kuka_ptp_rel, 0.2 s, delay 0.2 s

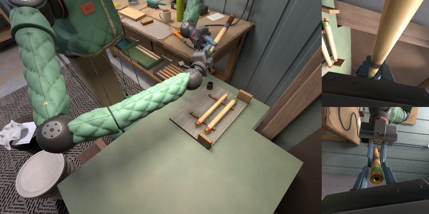R joints 66 38 -83 104 -13 26 153, 733 96 292, 0 100 0, -32 0 95, 36. L joints 96 53 -127 128 -41 -54 -145, 737 133 294, 87 -50 0, 1 1 100, 26. Torso joints 753. Camera 909 -563 752, -37 48 -80, 85 51 -9

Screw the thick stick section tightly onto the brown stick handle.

R: PTP_REL {A1 -0.12, A2 0.50, A3 0.12, A4 0.02, A5 0.12, A6 0.49, A7 -0.14}
L: GRIP(0.3)
